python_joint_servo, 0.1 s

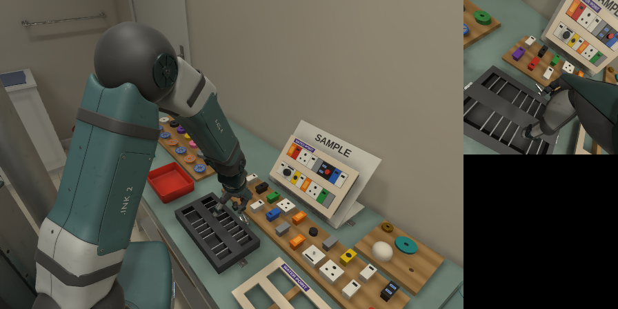R joints -57 27 123 16 30, 273 386 93, -41 -8 -91, 79 47 -40, 54, tips 15 -1 124, 15 94 125, 6 44 74. Torso joints 641. Base. Camera 265 -194 718, 3 81 -58, 100 -4 -1
arm.servo_j([-0.997, 0.466, 2.139, 0.272, 0.529])
arm.gripper.move(0.054)
arm.move_thumb(0.015, -0.001, 0.124)
arm.move_index(0.015, 0.094, 0.125)
arm.move_middle(0.006, 0.044, 0.074)
torso.move(0.641)
base.move(0.000, 0.000, 0.000)

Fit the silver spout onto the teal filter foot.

arm.servo_j([-0.952, 0.502, 2.126, 0.238, 0.398])
arm.gripper.move(0.055)
